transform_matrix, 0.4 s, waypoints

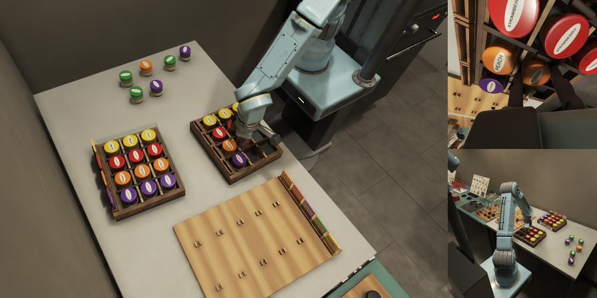R 506 197 65, 2 2 -100, -80 -60 -3, 41. Base. Camera 914 581 861, -36 -41 -84, -83 55 9
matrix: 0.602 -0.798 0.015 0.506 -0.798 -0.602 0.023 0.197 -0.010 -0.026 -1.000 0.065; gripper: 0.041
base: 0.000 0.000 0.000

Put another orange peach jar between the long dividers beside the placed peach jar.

matrix: 0.602 -0.798 0.014 0.506 -0.798 -0.602 0.023 0.197 -0.010 -0.025 -1.000 0.062; gripper: 0.056
